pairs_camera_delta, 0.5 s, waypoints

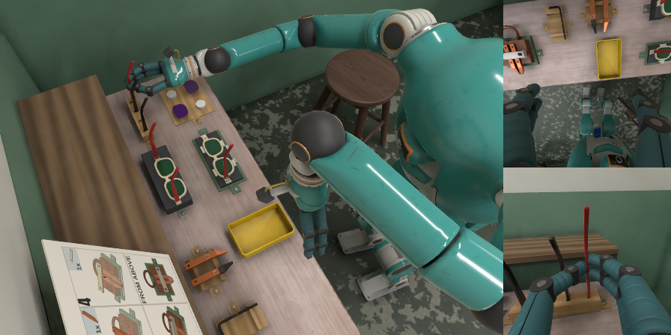R -315 -220 1112, -94 31 -15, -34 -81 48, 0, tips 0 -7 144, 12 7 146, -12 7 147. L 86 81 759, 0 52 86, -31 -82 49, 126, tips 0 75 145, 12 -74 147, -12 -74 147. Base. Camera 934, 0 -52 -86

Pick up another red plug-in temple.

R: position x=+86 y=+1 z=-11 rotation rx=+0.1 ry=+0.9 rz=-0.5 thumb thumb_x=+0 thumb_y=+36 thumb_z=-27 index index_x=+0 index_y=-29 index_z=-18 middle middle_x=+0 middle_y=-32 middle_z=-20 | L: position x=+0 y=+0 z=+0 | base forward=+0 left=+0 turn_left=+0.0
